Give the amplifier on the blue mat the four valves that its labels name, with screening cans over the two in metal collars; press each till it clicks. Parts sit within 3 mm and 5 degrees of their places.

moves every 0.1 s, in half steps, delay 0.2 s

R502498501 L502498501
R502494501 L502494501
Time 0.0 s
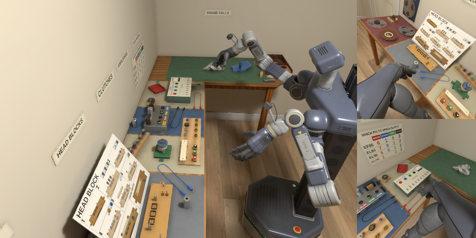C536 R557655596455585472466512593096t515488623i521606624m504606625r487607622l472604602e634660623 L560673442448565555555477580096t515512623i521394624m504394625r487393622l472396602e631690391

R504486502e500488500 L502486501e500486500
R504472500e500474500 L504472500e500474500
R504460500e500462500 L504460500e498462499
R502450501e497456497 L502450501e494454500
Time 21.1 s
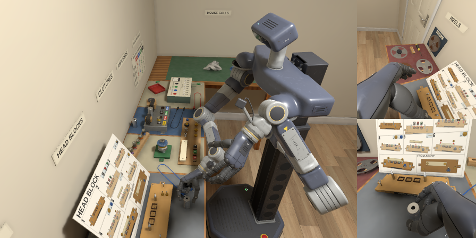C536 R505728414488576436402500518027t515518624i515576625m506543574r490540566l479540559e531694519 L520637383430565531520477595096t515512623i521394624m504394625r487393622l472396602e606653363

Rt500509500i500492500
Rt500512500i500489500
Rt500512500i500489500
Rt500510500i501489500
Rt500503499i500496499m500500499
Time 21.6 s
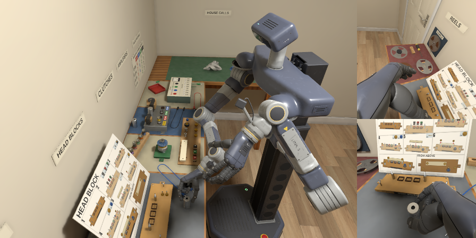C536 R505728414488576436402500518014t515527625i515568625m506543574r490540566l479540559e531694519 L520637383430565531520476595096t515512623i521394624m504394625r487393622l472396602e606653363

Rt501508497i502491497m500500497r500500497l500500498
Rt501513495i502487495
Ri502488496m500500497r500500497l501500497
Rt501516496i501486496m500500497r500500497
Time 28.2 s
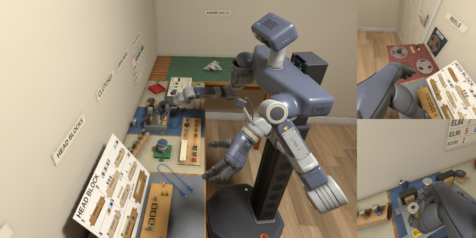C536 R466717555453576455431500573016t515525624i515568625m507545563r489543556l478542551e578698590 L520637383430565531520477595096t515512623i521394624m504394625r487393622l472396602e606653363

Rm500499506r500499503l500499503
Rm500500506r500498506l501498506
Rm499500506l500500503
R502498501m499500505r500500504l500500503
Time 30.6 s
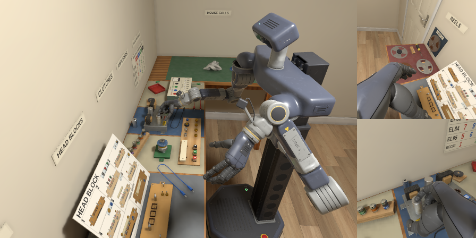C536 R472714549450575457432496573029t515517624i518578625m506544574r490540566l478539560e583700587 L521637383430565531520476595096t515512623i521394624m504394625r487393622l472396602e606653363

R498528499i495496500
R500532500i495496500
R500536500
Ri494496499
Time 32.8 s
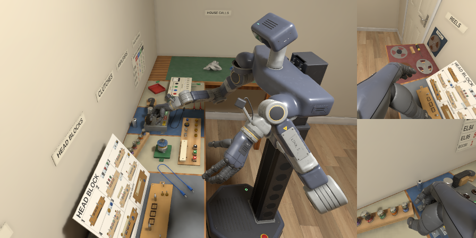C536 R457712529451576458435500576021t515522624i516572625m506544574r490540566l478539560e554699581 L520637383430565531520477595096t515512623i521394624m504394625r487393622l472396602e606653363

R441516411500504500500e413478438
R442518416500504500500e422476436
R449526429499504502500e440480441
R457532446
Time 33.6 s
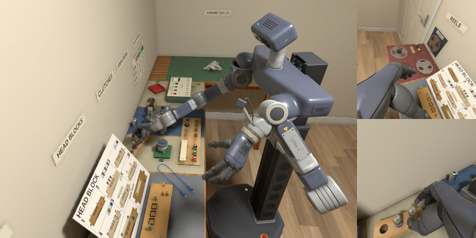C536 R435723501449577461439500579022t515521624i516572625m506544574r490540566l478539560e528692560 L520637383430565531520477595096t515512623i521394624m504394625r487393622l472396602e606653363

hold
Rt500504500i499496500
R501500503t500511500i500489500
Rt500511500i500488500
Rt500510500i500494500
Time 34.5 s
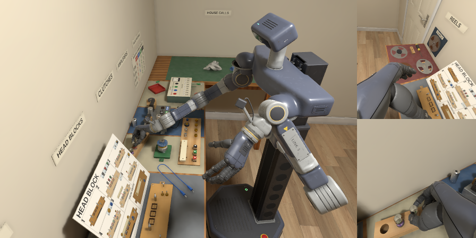C536 R435723501449577461439500579008t515530624i515562626m506544574r490540566l478539560e528692560 L520637383430565531520476595096t515512623i521394624m504394625r487393622l472396602e606653363

Ri506470485m500500497r500500497l501501497
Rt504532486i506470485m500500497r500500497l501501497
Rm500500497
Ri506469485m500500497r500500497l500500498
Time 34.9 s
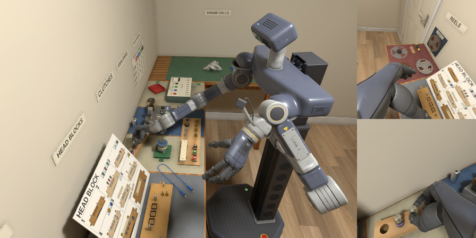C536 R435723501449577461439500579006t515532624i516560625m506544570r490540562l479540556e528692560 L520637383430565531520476595096t515512623i521394624m504394625r487393622l472396602e606653363

hold
Rm500500497r500501497l500500498
R502496501
R503476503m500500497r500501498l500501498
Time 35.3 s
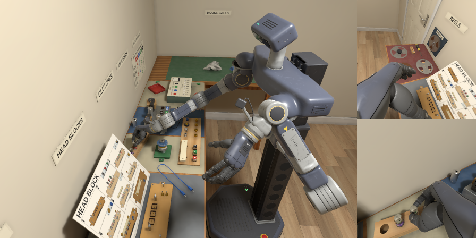C536 R435723501449577461439500579006t515532624i516560625m506544567r490540559l479540553e528692560 L520637383430565531520476595096t515512623i521394624m504394625r487393622l472396602e606653363

R504450506
R509432521m500501497r500501499e492482520
R519424538e499482534
R531438562e519496549
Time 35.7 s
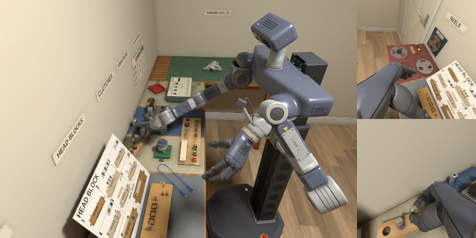C536 R436714503449577461439500579006t515532624i516561625m506544564r490541557l478541552e527690562 L520637383430565531520476595096t515512623i521394624m504394625r487393622l472396602e606653363

R538456581r500501499l500501499e539508557
R543470591e553514561
R544474594e560514559
R546476594e564514554
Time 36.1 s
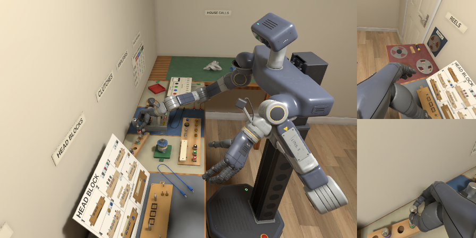C536 R444703519449577461439500579006t515532624i516561625m506545563r490542556l478542551e535691574 L520636383430565531520476595096t515512623i521394624m504394625r487393622l472396602e606653363

R546476594e566512549
R545476596e568510545
R545476596e568506539
R544476594e570504535
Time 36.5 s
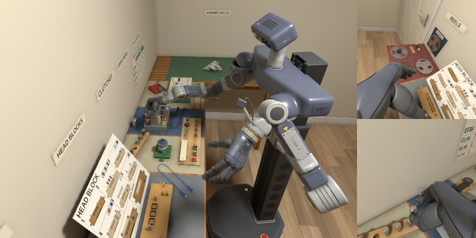C536 R453698540449577461439500579006t515532624i516561625m506545563r490542556l478542551e550694585 L520637383430565531520476595096t515512623i521394624m504394625r487393622l472396602e606653363

R544480594e570504529
R545500592e579510517
R541524584e583518504
R530554560e574530483
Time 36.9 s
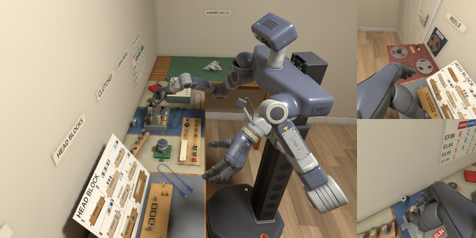C536 R463695560449577461439500579006t515532624i516561625m506545563r490542556l478542551e566695591 L520636383430565531520477595096t515512623i521394624m504394625r487393622l472396602e606653363

R516576535e559536466
R505570513e540528466
R503548503e522518477
R502524501
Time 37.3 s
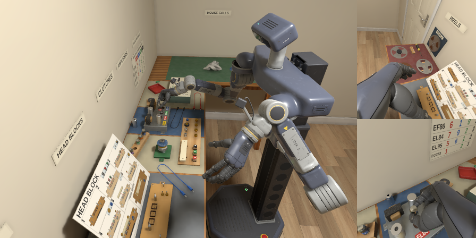C536 R467709569449577461439500579006t515532624i516561625m506545563r490542556l478542551e580702585 L520636383430565531520477595096t515512623i521394624m504394625r487393622l472396602e606653363

hold
hold
hold
R502504501498500499500
R500508500495500496500
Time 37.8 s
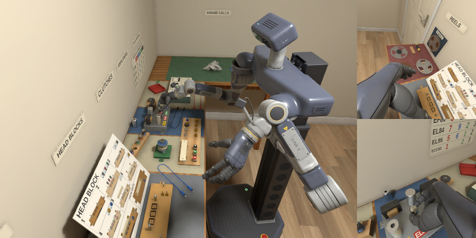C536 R467712569449577461439500579006t515532624i516561625m506545563r490542556l478542551e581703584 L520636383430565531520477595096t515512623i521394624m504394625r487393622l472396602e606653363

R500512500
R502514501
R504518500
R503524499
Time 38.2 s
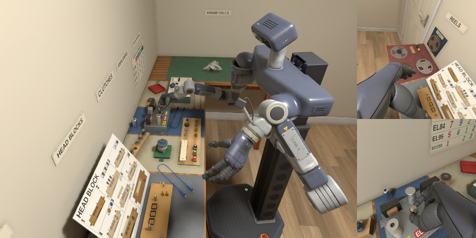C536 R467714569450577459439503579006t515532624i516561625m506545563r490542556l478542551e581703583 L520636383430565531520477595096t515512623i521394624m504394625r487393622l472396602e606653363

R503528497
R503530497
R502526496
hold
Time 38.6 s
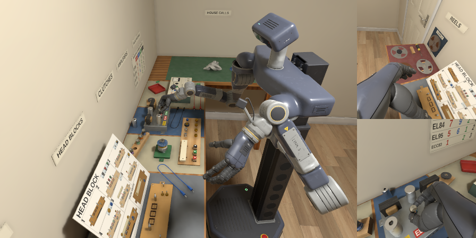C536 R467716569449576460439501579006t516532623i516561625m506545563r490542556l478542551e582705581 L521637383430565531520476595096t515512623i521394624m504394625r487393622l472396602e606653363

hold
hold
R503512499t501516495i503483494
R502502501t499500500i500499500e495492511
R500498500t500498500i499501500e495492511
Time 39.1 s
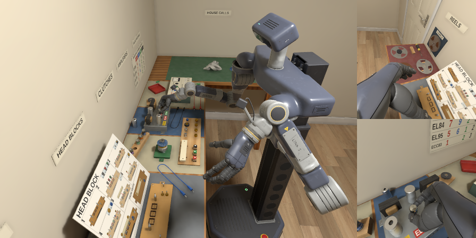C536 R467716569449576460439502579006t517532623i516561626m506545563r490542556l478542551e582705581 L521637383430565531520476595096t515512623i521394624m504394625r487393622l472396602e606653363

Rt500498500i499502500e496496505
R502492501t500497500i499503500
R502482501t500493500i500508500m500500502r500499502l500499501
R503466499t499492500i499509499m500497504r500497503l501497503
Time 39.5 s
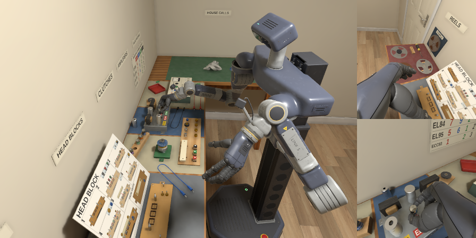C536 R467715569451577459439503579010t516530624i516564626m506545563r490542556l478542551e581703583 L520637383430565531520477595096t515512623i521394624m504394625r487393622l472396602e606653363

R499458493i500506499m500499506r500498506l500499504
R486460471505496498500i500502500m500500506l501499503e454476529
R473472446509490493500m500500506r500500503l501500506e430468530
R462494428513488490500m500500505r500500502e416470515
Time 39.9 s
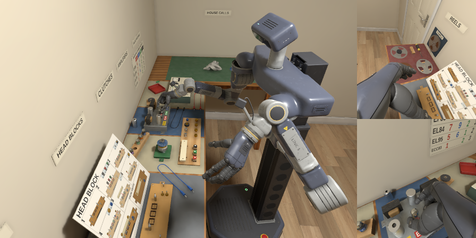C536 R467708568451577459439503579021t516522624i515572625m506543568r490540561l478540554e576700587 L520636383430565531520477595096t515512623i521394624m504394625r487393622l472396602e606653363

R458514418513488488500r500500502e413476501
R459522416513486488500m500500502r500500502l500500501e411476492
R459522416513486488500r500500502e412476483
R459522416513486490500e412474473
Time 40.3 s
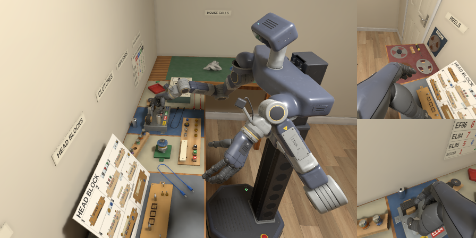C536 R458708551461585463432501573022t516521624i515572626m507543573r490540564l479539559e557694588 L520637383430565531520477595096t515512623i521394624m504394625r487393622l472396602e606653363

R457522415513488490500r500500501e413470464
R459522416515488489500e414468456
R459522416515486489500e419468450
R459524416513486490500e425468441
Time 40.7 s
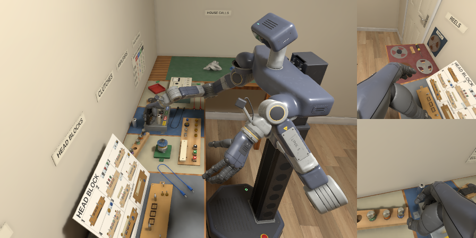C536 R449714533473591469425500566022t516521624i515572626m507543574r490540565l479539559e538688581 L520636383430565530520477595096t515512623i521394624m504394625r487393622l472396602e606653363

R460524419513486490500e433470436
R470532440509490493500e455484445
R481540462e479498461
R490538483500498500500
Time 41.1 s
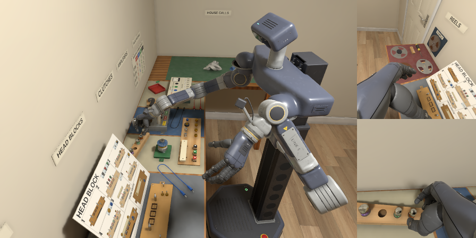C536 R440720515483596476418500558022t516521624i515572626m507543574r490540565l479539559e524682568 L520637383430565530520477595096t515512623i521394624m504394625r487393622l472396602e606653363

R496528494
R500514500
hold
hold
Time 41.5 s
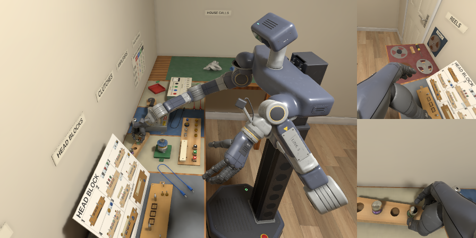C536 R438727511484596477418500557022t516521624i515572626m507543574r490540565l479539559e523683565 L520637383430565531520477595096t515512623i521394624m504394625r487393622l472396602e606653363

hold
R504500502t500507501i500491500
Rt499511501i500488500
Rt499511500i500488500
Rt500505500
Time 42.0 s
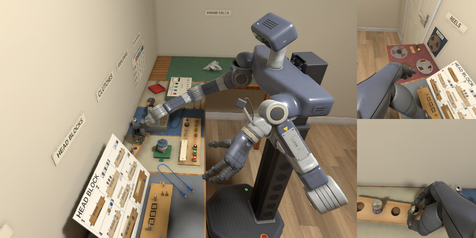C536 R438728511484596477418500557013t515527625i515565626m507543574r490540565l479539559e523683565 L520637383430565531520476595096t515512623i521394624m504394625r487393622l472396602e606653363

Rt501505498i501493498
Rt502517494i503481493m500500498r500501498l500500498
Rt503529488i505472486m500500497r500500497
R502496501t504533486i506469484m500500497l501500497
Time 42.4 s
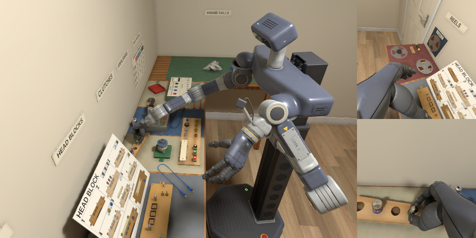C536 R438728511484596477418500557007t515530625i515561626m507543574r490540565l479539559e523683565 L520637383430565531520476595096t515512623i521394624m504394625r487393622l472396602e606653363

R504478502t504533486i506468484m500500497r500500497
R505456504m500500497r500500497l501501498
R507436516m500500497l500500498
R513426531m500500497r500500497l500500498e495474528
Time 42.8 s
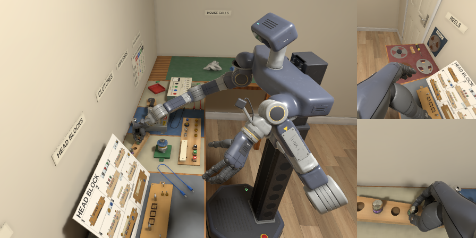C536 R438725511484596477418500557006t515531624i516559625m507543570r491540562l479539556e523682566 L520637383430565531520476595096t515512623i521394624m504394625r487393622l472396602e606653363

R523436555e510480545
R531452573i506469484m500500497r499501497l500501498e527494556
R537466584e540504560
R539472589t505532487i506470485m500500497l500501498e547506558
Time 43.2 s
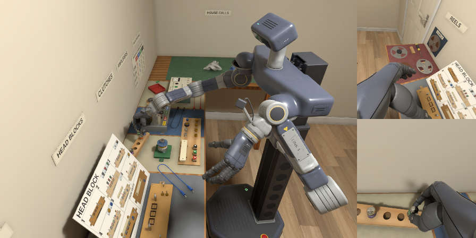C536 R442711520484596477418500557006t515531624i516560625m507543567r491540559l479540554e525679575 L520637383430565531520476595096t515512623i521394624m504394625r487393622l472396602e606653363

R538476591e553506556
R537476589t505531486m500501498r500501499l500501499e555506551
R537476589t504530487e555502546
R539474589i506471486m500501499r500502499e555500544
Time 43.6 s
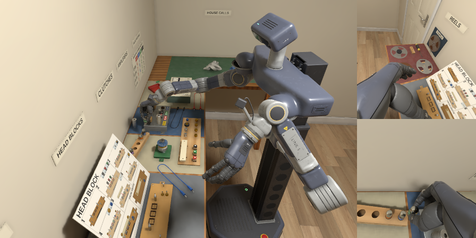C536 R450705539484596477418500557006t515531624i516560625m507544564r490541557l478541552e537681588 L520637383430565531520477595096t515512623i521394624m504394625r487393622l472396602e606653363

R539476589e557500541
R539476589e557498534
R539476589t504529488e559496531
R537484589e558498526
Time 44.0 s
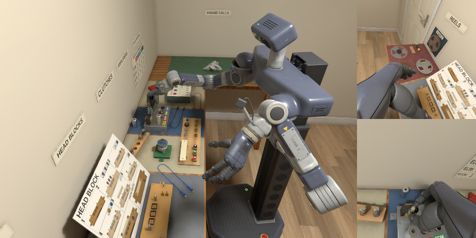C536 R458700558484596477418500557006t515531624i516560625m507545563r490543556l478542551e551681597 L520636383430565531520477595096t515512623i521394624m504394625r487393622l472396602e606653363

R537506584e562510517
R534532576e562522506
R522558552e551532491
R511572526e538536481
